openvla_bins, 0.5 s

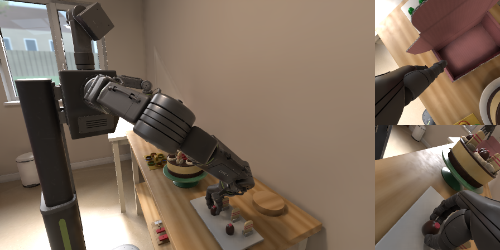R 94 292 649, 0 96 27, -45 -24 86, 22, tips 12 20 105, 20 54 106, 6 55 105, -8 34 55, -18 33 50. L -228 -64 1243, 36 85 -40, 34 -51 -79, 11, tips 58 -74 73, 25 -94 100, 5 -101 106, -16 -95 100, -35 -81 87. Base. Camera 486, 0 -96 -27

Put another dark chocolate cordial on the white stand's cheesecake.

128 128 128 128 128 128 19 128 132 127 127 127 128 127 127 127 128 128 127 129 128 126 128 128 128 128 128 128 34 128 128 128 128 128 128 128 128 128 128 128 128 128 128 128 128 128 128
